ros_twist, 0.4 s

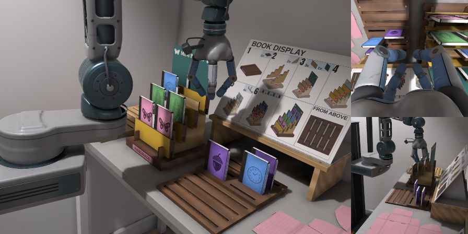R 526 -46 261, 11 2 -99, 59 81 8, 28, tips 0 -24 157, 24 0 157, 0 24 157, -24 0 157. Base. Camera 2 -690 492, 50 79 -36, 86 -51 8

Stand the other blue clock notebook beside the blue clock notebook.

twist: {linear: {x: 0.068, y: -0.187, z: -0.135}, angular: {x: 0.00, y: -0.03, z: 0.01}}
gripper: {position: 0.029}
thumb: {thumb_x: 0.000, thumb_y: 0.000, thumb_z: 0.000}
index: {index_x: 0.000, index_y: 0.000, index_z: 0.000}
middle: {middle_x: 0.000, middle_y: 0.000, middle_z: 0.000}
ring: {ring_x: 0.000, ring_y: 0.000, ring_z: 0.000}
cmd_vel: {linear: {x: 0.000, y: 0.000}, angular: {z: 0.000}}
